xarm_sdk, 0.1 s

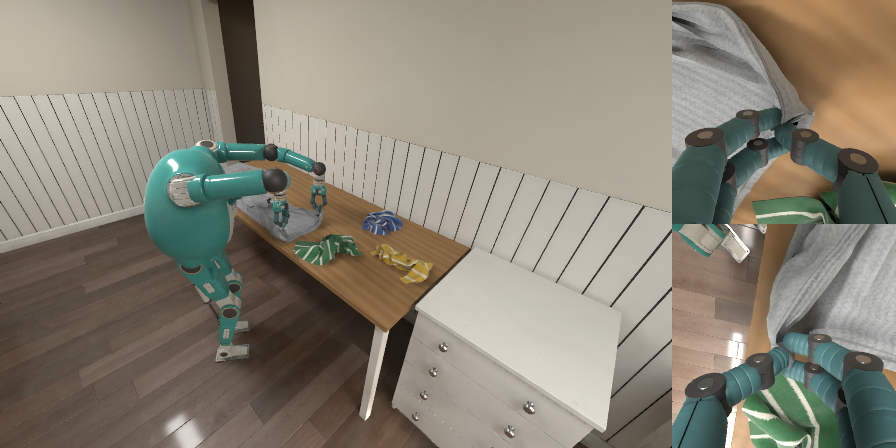R 362 -38 899, 0 -1 -100, 67 74 0, 0, tips 0 -3 141, 12 7 145, -12 4 144. L 582 107 900, 0 -1 -100, 87 -49 1, 0, tips 0 1 142, 12 -8 146, -12 -1 143. Base. Camera 314 -1281 1666, 22 82 -52, 97 -23 5
right.set_servo_cartesian([362.5, -38.1, 898.7, -179.7, 0.4, 138.0])
right.set_gripper_position(0)
right.move_thumb(0.0, -3.1, 141.2)
right.move_index(11.5, 7.5, 145.0)
right.move_middle(-11.5, 4.1, 143.8)
left.set_servo_cartesian([582.4, 106.7, 900.4, 179.5, 0.6, 60.7])
left.set_gripper_position(0)
left.move_thumb(0.0, 1.3, 141.8)
left.move_index(11.5, -8.3, 146.0)
left.move_middle(-11.5, -0.6, 143.5)
base.move(0.0, 0.0, 0.0)

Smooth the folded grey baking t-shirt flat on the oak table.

right.set_servo_cartesian([357.2, -44.6, 902.0, -179.8, 0.4, 140.6])
right.move_thumb(0.0, 12.7, 132.0)
right.move_index(11.5, -9.3, 136.9)
right.move_middle(-11.5, -8.8, 136.8)
left.set_servo_cartesian([593.8, 106.9, 903.7, 179.3, 0.2, 61.6])
left.move_thumb(0.0, -15.5, 131.6)
left.move_index(11.5, 10.3, 136.6)
left.move_middle(-11.5, 12.3, 136.4)
base.move(0.1, -0.1, 0.0)
